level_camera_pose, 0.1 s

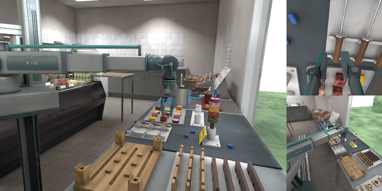R 118 253 861, 1 100 8, -99 0 12, 24. Base. Camera 1167, 1 20 98, 100 -3 0
R530563465501600508401500512024 B500500500

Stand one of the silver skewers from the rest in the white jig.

R526567459506597524403500523024
